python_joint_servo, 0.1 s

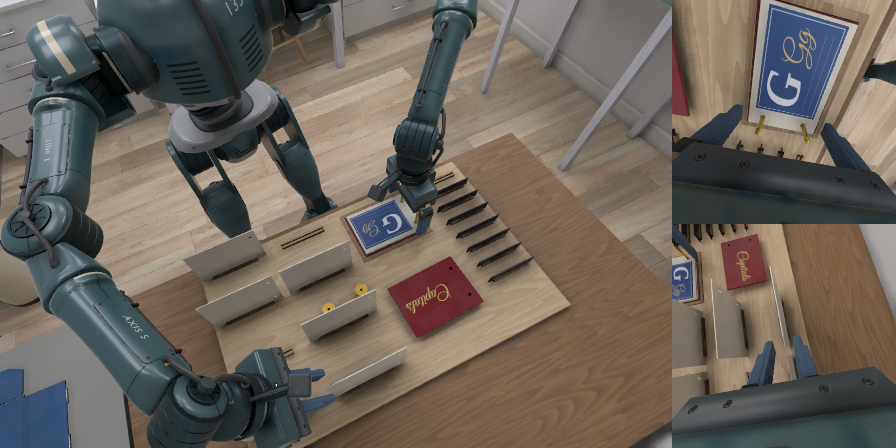R joints 89 24 -91 39 -58 72 -71, 668 -165 134, 15 55 -82, 98 -18 6, 26. L joints 104 36 -123 98 98 -65 136, 472 179 40, 1 1 -100, -98 20 -1, 110. Torso joints 387. Base. Camera 750 -141 700, -45 23 -86, 58 81 -8
right.servo_j([1.550, 0.419, -1.593, 0.681, -1.019, 1.249, -1.244])
right.gripper.move(0.026)
left.servo_j([1.815, 0.622, -2.143, 1.718, 1.704, -1.127, 2.380])
left.gripper.move(0.110)
torso.move(0.387)
base.move(0.000, 0.000, 0.000)

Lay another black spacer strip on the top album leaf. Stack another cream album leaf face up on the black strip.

right.servo_j([1.549, 0.420, -1.593, 0.682, -1.019, 1.248, -1.244])
left.servo_j([1.895, 0.652, -2.143, 1.775, 1.699, -1.167, 2.327])
